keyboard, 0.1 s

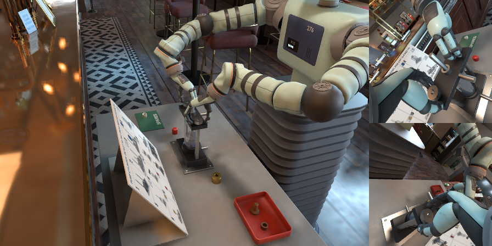R 16 541 933, 0 100 0, 69 1 -72, 38, tips 12 14 105, 20 65 105, 6 65 105. L 56 541 813, 1 100 0, 100 -1 -7, 39, tips 13 -13 104, 20 -64 105, 5 -65 106. Base. Camera 750, 1 56 83, 100 -1 0

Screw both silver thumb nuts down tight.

R> q11 L> q11
